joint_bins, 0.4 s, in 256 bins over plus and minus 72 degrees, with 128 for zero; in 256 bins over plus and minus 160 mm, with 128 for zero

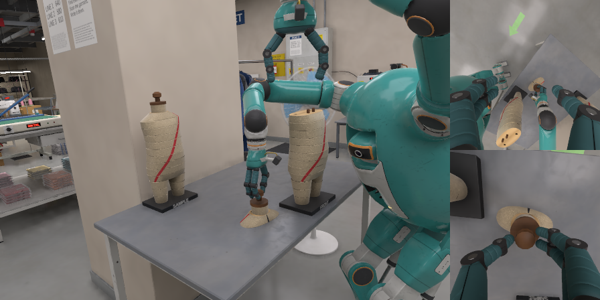R joints 120 45 -91 101 96 -75 31, 477 -30 815, 0 0 -100, 65 76 0, 34, tips 0 -26 145, 12 25 147, -12 25 147. L joints 154 74 -81 92 -53 115 45, 428 204 1185, 0 0 -100, 97 -25 0, 89, tips 0 54 146, 12 -52 147, -12 -53 147. Torso joints 378. Base. Camera 658 878 1195, -9 -97 -24, -99 11 -7

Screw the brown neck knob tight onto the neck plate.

126 128 131 127 127 126 37 69 128 128 128 128 128 128 128 128 128 128 128 128 128 128 128 128 182 128 128 128 128 128 128 128 128 128 128 128 128 128
